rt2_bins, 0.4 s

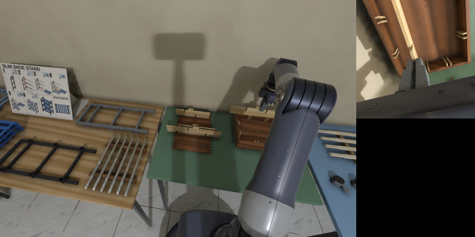R 653 -167 166, 1 1 -100, -100 1 -1, 4. Base. Camera 20 165 718, 67 10 -74, 15 -99 0

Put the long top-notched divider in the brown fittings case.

0 120 86 109 128 128 128 254 128 128 128
